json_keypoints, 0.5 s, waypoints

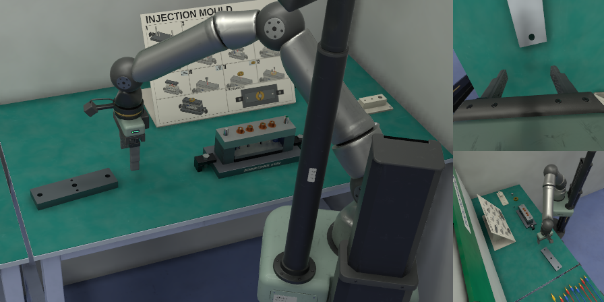R 211 558 84, 0 -1 -100, 88 47 0, 78. Base. Camera -1151 245 1173, 79 5 -61, 11 -99 7
{"arm": {"points": [210.9, 559.1, 203.5, 167.8, 535.5, 83.6, 254.5, 581.1, 83.5]}, "base": [0.0, 0.0, 0.000]}

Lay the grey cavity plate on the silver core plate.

{"arm": {"points": [146.8, 678.1, 167.8, 106.7, 649.9, 47.8, 186.8, 706.3, 47.8]}}
